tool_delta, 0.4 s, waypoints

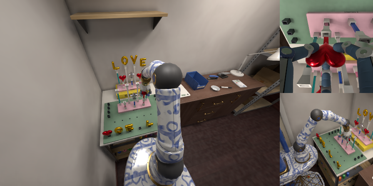R 37 597 588, -4 98 21, -96 -9 27, 31, tips 0 -24 145, 20 12 145, -20 11 146. Base. Head -14 45. Camera 814, 0 71 71, 100 0 0

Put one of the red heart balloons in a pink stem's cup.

R504498516500499499485t500509496i485495494m519489490 B500500500
